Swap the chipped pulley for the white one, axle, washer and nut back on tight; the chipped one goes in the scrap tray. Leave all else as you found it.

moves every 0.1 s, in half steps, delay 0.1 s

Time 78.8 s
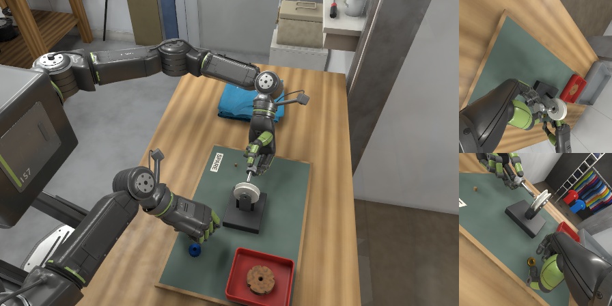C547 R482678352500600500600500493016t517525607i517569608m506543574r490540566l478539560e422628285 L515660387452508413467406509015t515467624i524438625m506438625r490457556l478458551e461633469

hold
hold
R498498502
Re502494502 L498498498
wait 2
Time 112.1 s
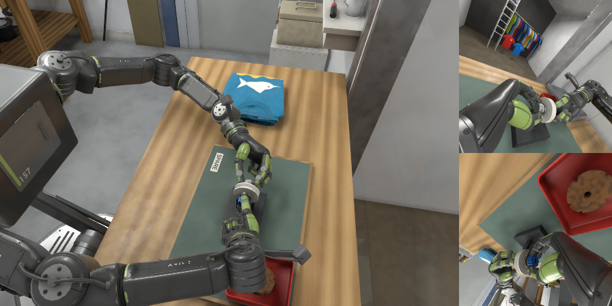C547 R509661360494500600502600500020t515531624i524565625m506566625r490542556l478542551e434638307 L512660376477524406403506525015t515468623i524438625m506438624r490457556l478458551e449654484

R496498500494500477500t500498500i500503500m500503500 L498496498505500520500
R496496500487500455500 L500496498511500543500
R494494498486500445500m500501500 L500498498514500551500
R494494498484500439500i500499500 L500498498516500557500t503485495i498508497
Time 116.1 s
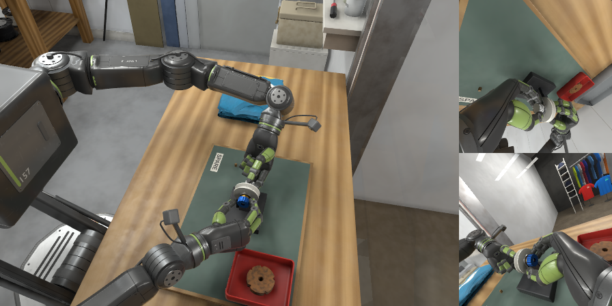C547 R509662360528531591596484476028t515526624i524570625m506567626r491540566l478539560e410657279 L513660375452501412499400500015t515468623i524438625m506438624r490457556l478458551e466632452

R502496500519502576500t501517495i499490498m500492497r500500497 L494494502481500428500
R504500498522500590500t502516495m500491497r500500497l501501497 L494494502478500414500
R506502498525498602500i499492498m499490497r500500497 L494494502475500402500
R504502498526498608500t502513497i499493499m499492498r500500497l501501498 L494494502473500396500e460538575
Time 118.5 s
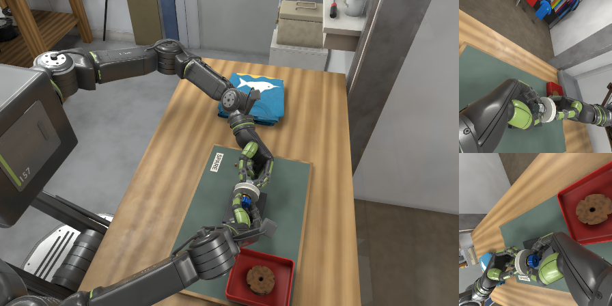C547 R510661361500519598560579484027t515527624i524569625m506569625r490542556l478541551e425641290 L513660375463520409417448522015t515468624i524439625m506438624r490457556l478458551e454640481

R490494499474500394500t500498500r500497503l501497503 L504500496527500600500
R490494501477500404500t500498501i499500500r500499506l500499505 L502502498523502592500
R492498505482500414500r500499504l500499504e465562489 L500502498520502580500
R494498506483498427500t500503500i500495500m500495500r500500506l500500505e471580508 L500502498517500567500
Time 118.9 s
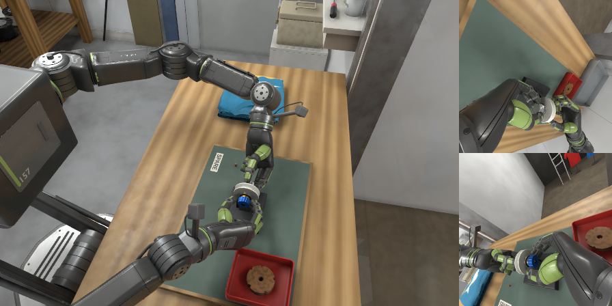C547 R509661360520531593596512475029t515525624i524569625m506569625r490540561l478539555e414647279 L513660375453507412473404507015t515468624i524439625m506438624r490457556l478458551e463633465

R496498502489500455500t500505500i500495500l501500504 L498500500511500543500
R498498500499502488500t500505500i500495500m500501500 L498498500503502510500
R500496502510500529500t500504500i499500500 L496496500492502469500
R502496500516500561500t500504499i499497499m500496499 L496494502484500441500e482496585
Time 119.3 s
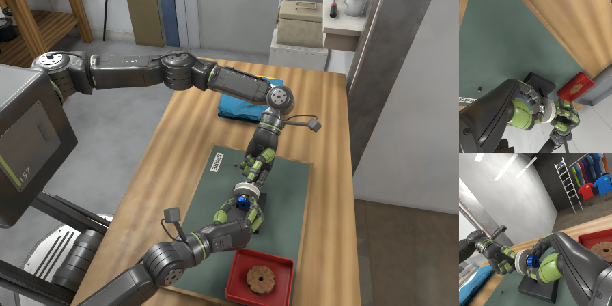C547 R509661360527530591596488475024t515529625i524566626m506568626r490540566l479539560e410659280 L514660375452502412495400500014t514468624i524439625m505438624r490457556l478458551e466632451

R504498498518500580500t501511497i499493498m500491498r500501498l500500498 L494494502479500426500
R504500498521500594500t502512496i499492498m500491497r500500497 L494494502478500412500
R504502498525500604500l501500497 L494494502475500400500
R504502498526500608500t501512496r500500497 L492496501473500396500
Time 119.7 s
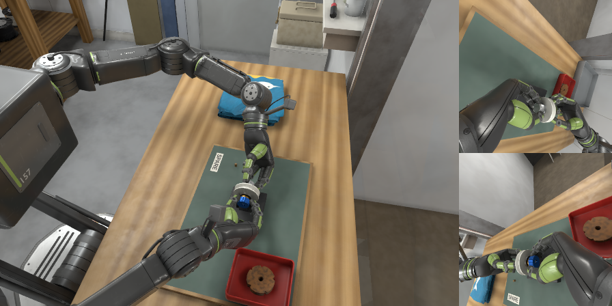C547 R509660360512528595587543477021t515530624i524564625m506566625r490541564l479539558e417647282 L513660375456514411447416514015t516468624i524438625m505438624r490457556l478458551e460633471

R500502498527498602500m500493498r500500497l501501497 L492496501475500400500e462550555
R498502500520498582500r500500497 L494496504480498420500e469546536
R498502500515498565500r500500497l500500498 L494498502483498437500
R496500500514500557500t502514496i499493498m499491497l500500498 L494498500486500443500
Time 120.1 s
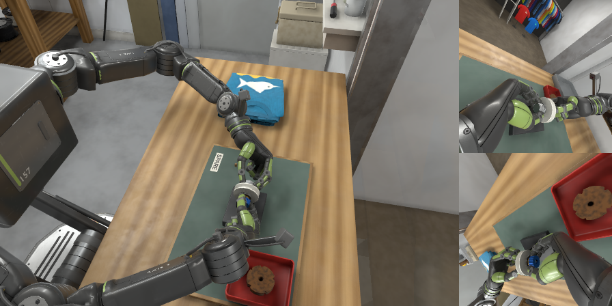C547 R510661360496509600529596493020t515530624i524564625m506567626r490540560l479540554e428640295 L513660375470524408405479525014t516468624i524438625m505438624r490457556l478458551e453643483

R494500500511500547500t501508498i499496499m500495498l500500499 L496498502489500453500
R494498500506498527500t500501500i500499500m500499500r500500501l500500501 L496498502494498473500
R494496500500498500500t500498500i500502500m500502500 L496498500500498500500
R494496500492500471500t499497500i500504500m500504500 L498496498506500527500
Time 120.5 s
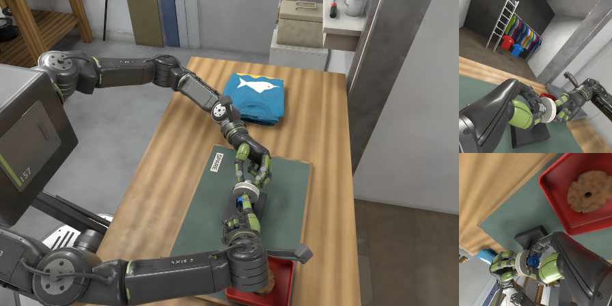C547 R510660360494500600501600500022t515529624i524565625m506567626r491540559l479540554e435636309 L512660375477525406403507525015t517468624i524438625m505438624r490457556l478458551e449654484

R494496500488500451500 L500496498511500545500t499484495i498509497m500509496
R494496500488500445500 L500496500512500551500
R496494500485500437500t500499500m500499500 L502498500516500559500
R496494500480500418500m500499500 L502498498520500578500e530438468
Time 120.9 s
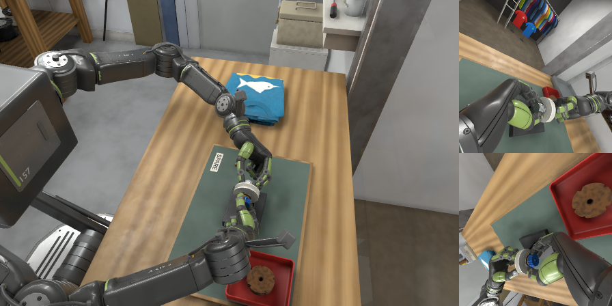C547 R509660361495509599530595493028t515527624i524569626m506571626r491540560l479540554e429640297 L512660375470523407406479525015t515468624i524438625m505438624r490457556l478458551e452645484

R494494500475502402500 L502498498523500592500
R492496499474502396500r500500501 L504500498527500598500
R490494499475500398500t500499500i500501500r500500502l500500502 L504502498527500596500
R490496501479500408500r499501503l500500503 L502502498522502588500e535482402
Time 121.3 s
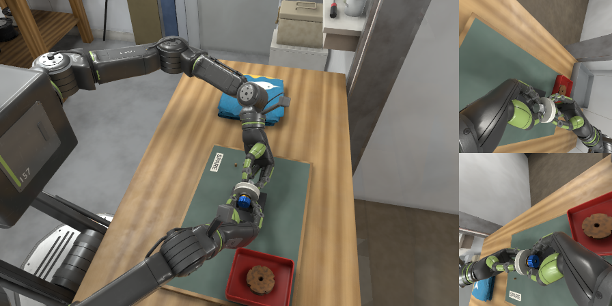C547 R509661360509527596584550478028t515526624i524569625m506570626r491540560l479540554e418646283 L513660375457515411440421515015t515468624i524439625m505438624r490457556l478458551e459634473

R492498503482500416500t500498501r499501503e466566496 L500502498518502578500
R496498504487500435500t501503501i500495500m500494500r500500504l500499503e475574510 L498500500516500559500
R496502500493500465500m500499500 L498498500510500533500t503483494i498507497
R498494500500500500500t500506500i500494500 L498496500500502498500
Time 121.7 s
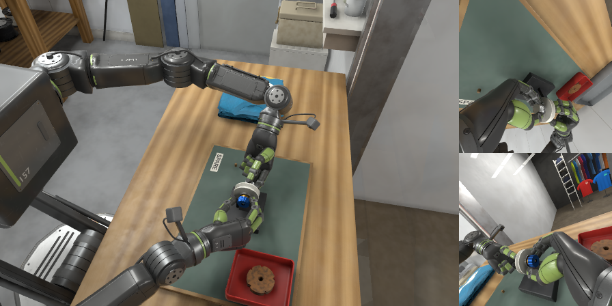C547 R509661361527531591596489475028t515525625i524568626m506568626r490541564l478540558e410658280 L514660375453502412495400501014t514468624i524439625m505438624r490457556l478458551e465631454

R500498500511500541500t500504499i499498500m500497499 L496496502489502459500
R502498500517502567500t501509497i499496498m500493498r500500498l501501498e528450502 L496496502483500437500
R506500500518502584500t502511497i499495498m500492498r500500497 L494496502480500422500
R506502498523500598500t501512496i499494498m499492497l501501497 L494494502477500406500
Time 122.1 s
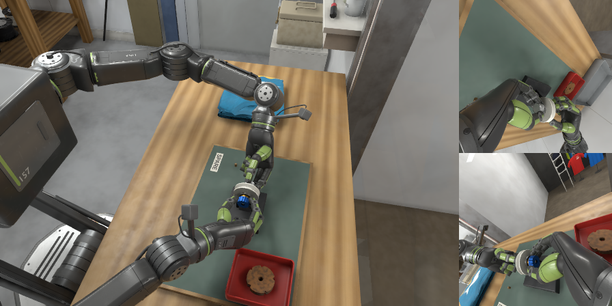C547 R509660360518530594595521475021t515530624i524565625m507567626r490540565l479539558e413652280 L513660375453509412466406509015t516467624i523438625m505438624r490457556l478458551e463632462

R504502498526498606500r500500497 L494496502475500398500t499485495i499509498
R504504498528498608500t501513496r500500497l500500498 L492496501473500396500e461546567
R500502500523498596500t501512497l500500498 L492496503477500408500e464548550
R498502500518498578500r500500497l500500498 L494498502481498426500e472550530
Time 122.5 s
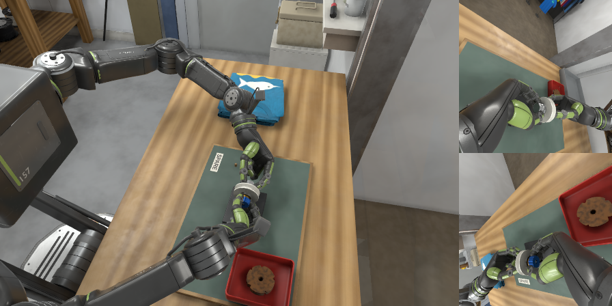C547 R510660361499515599550586487020t515530624i524564625m506566625r490540561l479540555e424643289 L513660375465523409412458523015t517467624i523437625m505438624r490457556l478458551e455639480

R496502500515500563500l500501498 L494498500484498441500
R496502500514500557500t501514496i499494498m500491497r500501497l500501498 L494498500486500447500
R496500500507498539500t501516495i499493498m500490496l500501498 L496498502491500463500
Rt501517495i498492498r499501498l500501498
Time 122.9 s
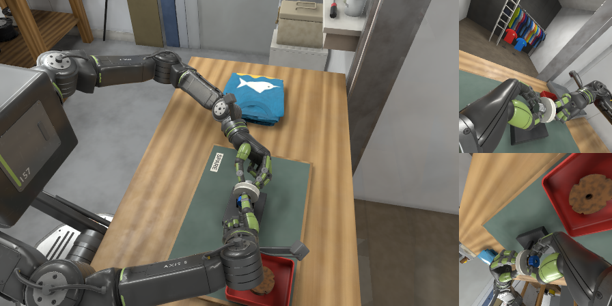C547 R510661360495501600506600499020t516531624i524564625m506567625r491541558l479541553e433638304 L512660375476525406403502526015t516467624i523437625m505438624r490457556l478458551e450651484

Rr499501499 Lt498485495m501509496
Rm500489496
Rt500516495r500502499 L498496500500500500500
R494498502500500500500
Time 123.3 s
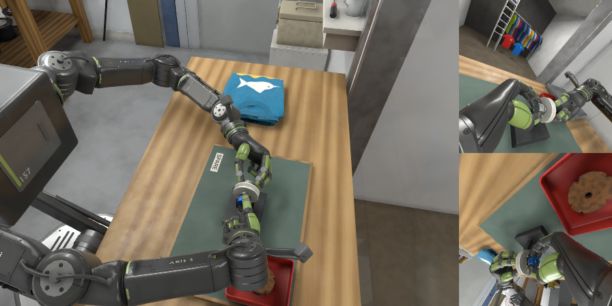C547 R510660360494501600502600499020t516531624i524564625m506567626r490542556l478542551e435637308 L512660375477524406403506525015t516467624i523438625m507438625r490457556l478458551e449654484

hold
R496496500
hold
hold
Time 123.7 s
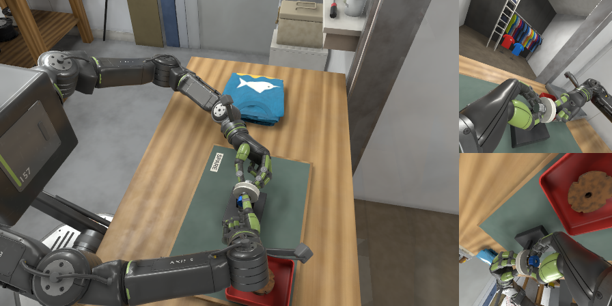C547 R510660360494500600502600500020t515531624i524564625m507567626r490543556l478542551e435637309 L512660375477524406403506525015t516468624i523438625m507438625r490457556l478458551e449654484

hold
R494498500500500500500t500514496i499493498m499490496 L498496500500500496500
Rt500506498i500497499m500496498
R494498500495498480500t500499500i500501500m500501500 L498496500503500516500
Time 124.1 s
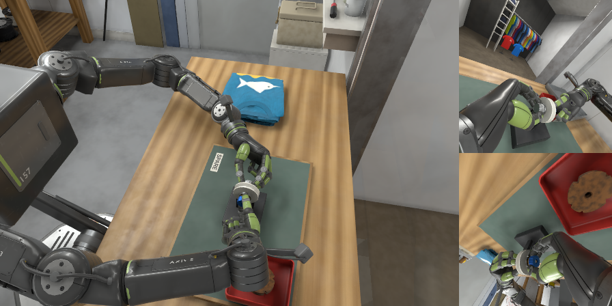C547 R510660360495500600501600500020t515531624i524564625m506567626r490543556l478542551e435637309 L512660375477525406404507525015t516468624i523438625m507438625r490457556l478458551e449655484

R494496500489498457500t500497500i500503500m500503500 L498496500509500539500
R494494500488500447500t499497500i500504500m500504500 L498496500513500547500
R496494500485500435500t499498500 L500498498516500559500
R496494500480502422500m500501500 L502498498519500574500
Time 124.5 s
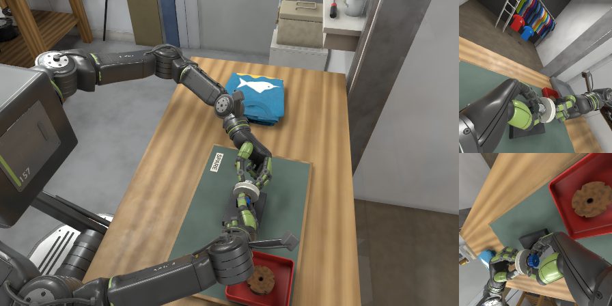C547 R510660361495510599532594492027t515528624i524568625m506571626r490543556l478542551e430640298 L512660375470523408406477525015t514468624i523438625m507437625r490457556l478458551e451646484

R492494499478502414500t500498500m500499500r500498502l500499502 L502498498522500582500e531448460
R490494499478500410500t500500501r500497506l501497505 L502498498522500584500
R492494499485500431500t500503500i500496500m500494499r500498510l501498508 L500498498517500563500
R494494500492500467500t500504500 L498498500508502531500
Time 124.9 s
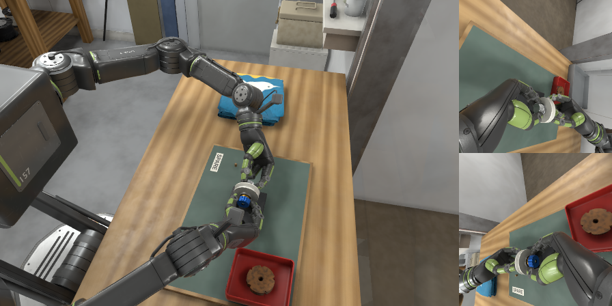C547 R509660361506525597578560480029t515526624i524569625m506570626r490541558l478540553e419645284 L513660375459517410432429517015t514468624i523438625m507437625r490457556l478458551e458636476

R500498500503500514500t500504500i500496500m500495500r500500504 L496496500497502488500
R504498500516500559500t500503499i499499499m500498499l500500501 L494496502486500445500t502484495e479514541
R504500500522500582500t501511497i499497499m500496498r500500498l500500499 L492494501480500420500
R502502500522500588500t503519494i499494498m499493497r500500497l500500497 L492496501480500416500
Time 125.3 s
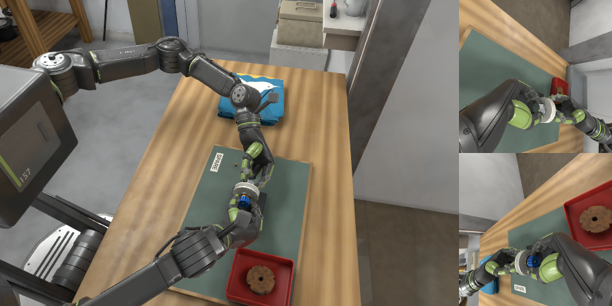C547 R510660360502521598568572483023t514528624i524566625m506567625r490540566l479539559e420645285 L513660375461519410423439520015t515468624i523438625m507437624r490457556l478458551e457636477

R500500498520500580500t504519494i499492498m499491497r500500497l501500497 L494496502482500422500
R500500498517500567500i499492498r500500497 L494496502483500435500
R500502498514500557500i499491498m500490497r500500497l501501498 L494498500484500443500
R498502498511500545500r500500497l500500498 L494498500489500455500
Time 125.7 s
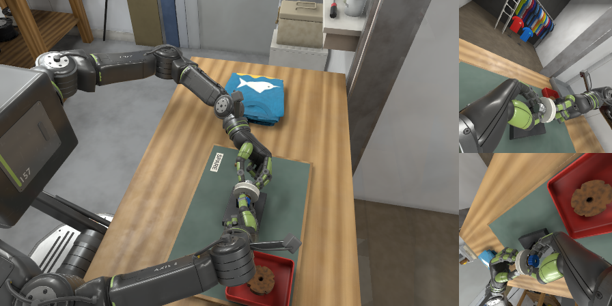C547 R510660360495505600517598496020t515531624i524565625m506567625r490540562l479539556e430640299 L512660375473524407404490525015t516468624i523438625m507438624r490457556l478458551e451647484

R496500500504498522500r500500497l500500498 L496498500496500478500
R496498500r500500497l500500498
hold
Rr500501498l500501498
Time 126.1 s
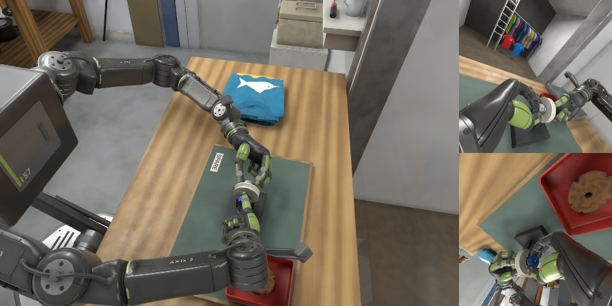C547 R510661360494501600502600499020t515531624i524565625m506566625r490540558l479540553e435637309 L512660375477525406403506525015t516468624i523438625m507438624r490457556l478458551e449654484

hold
hold
R494498500t502518494r499501499l500501499
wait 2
Rt501512497i498494499m500494498r500501499 L498496500500500498500
